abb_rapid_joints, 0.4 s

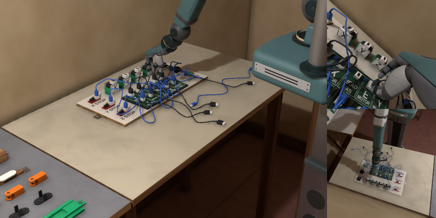R joints -7 67 87 -12 0, 689 94 64, 2 0 -100, 99 13 2, 12, tips 16 28 124, 15 67 125, 7 44 75. Torso joints 836. Base. Camera -654 1175 867, 67 -56 -49, -65 -76 -1
MoveAbsJ [-7.2,66.6,87.0,-12.0,-0.3], vmax, fine, tool0;
g_MoveTo 12.4;
Set_thumb [15.6,27.8,124.4];
Set_index [15.1,66.8,125.5];
Set_middle [6.6,43.6,74.6];
Set_torso [836.1];
Set_base [0.0,0.0,0.0];

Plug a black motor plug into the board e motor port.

MoveAbsJ [-7.1,65.9,87.4,-11.7,-0.4], vmax, fine, tool0;
g_MoveTo 10.1;
Set_thumb [15.2,31.2,124.7];
Set_index [15.2,63.1,125.5];
Set_middle [6.6,43.7,74.0];
